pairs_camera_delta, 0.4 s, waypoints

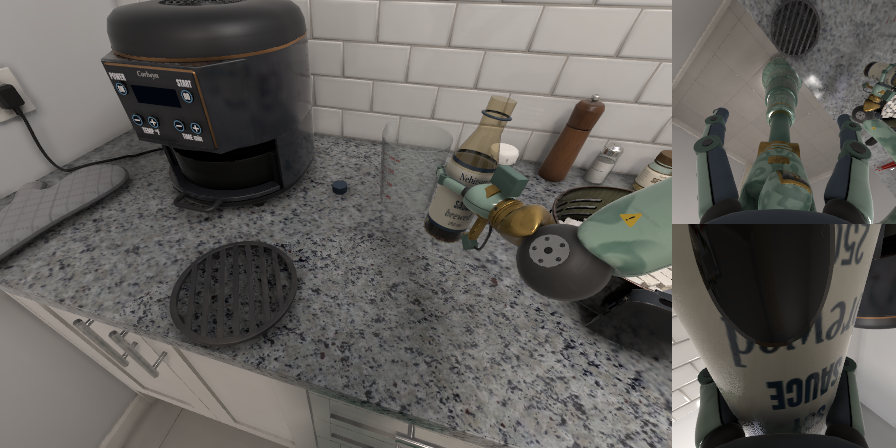R 155 -73 386, -25 -62 74, -96 5 -28, 21, tips 0 -21 94, 0 11 93. L -131 -162 65, 0 74 67, 88 -32 36, 83, tips 0 50 96, 0 -49 97. Camera 1282, 0 -74 -67

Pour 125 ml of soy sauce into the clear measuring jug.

R: position x=-40 y=-28 z=+15 rotation rx=-10.0 ry=-15.6 rz=+11.8 grip=-16 thumb thumb_x=+0 thumb_y=+24 thumb_z=-10 index index_x=+0 index_y=-30 index_z=-19 | L: position x=+0 y=+0 z=+0 rotation rx=+0.1 ry=+0.0 rz=+0.0
